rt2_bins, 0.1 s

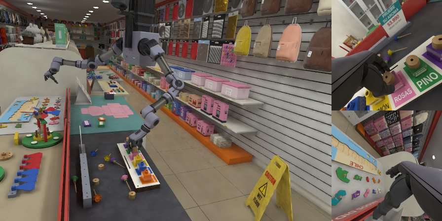R 541 -698 328, -35 -46 -82, 62 -77 16, 96, tips 15 -12 123, 26 105 124, 5 106 125, -16 106 122, -40 102 103. L 299 498 93, -1 0 -100, -96 29 1, 39, tips 15 -20 124, 23 -73 125, 5 -74 125, -11 -40 64, -27 -38 57. Base. Camera 960 1614 745, -60 -75 -28, -79 60 8

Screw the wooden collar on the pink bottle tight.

0 128 128 128 128 128 128 0 128 128 128 128 128 128 128 128 128 128 128 128 128 128 128 128 128 128 128 128 154 153 128 128 128 128 128 128 128 128 128 128 128 128 128 128 128 128 128 128
